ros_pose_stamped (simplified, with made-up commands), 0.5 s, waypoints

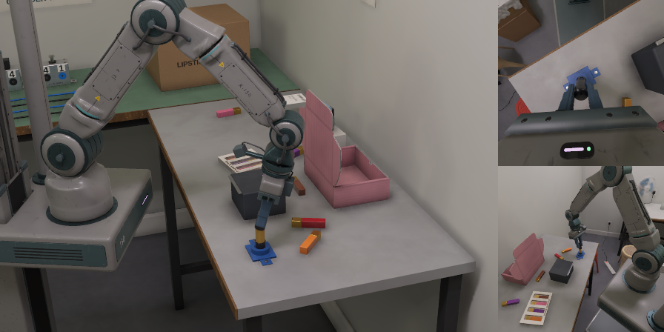R 488 -20 91, -26 0 -96, 0 100 0, 23. Base. Camera 690 -1487 941, -14 89 -44, 99 14 -4
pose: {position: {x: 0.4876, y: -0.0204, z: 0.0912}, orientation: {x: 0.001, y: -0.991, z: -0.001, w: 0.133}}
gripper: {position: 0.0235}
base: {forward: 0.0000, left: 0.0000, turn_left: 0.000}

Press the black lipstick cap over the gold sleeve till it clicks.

pose: {position: {x: 0.4808, y: -0.0204, z: 0.0888}, orientation: {x: 0.001, y: -1.000, z: 0.002, w: 0.020}}
gripper: {position: 0.0153}
base: {forward: -0.0002, left: 0.0000, turn_left: 0.000}
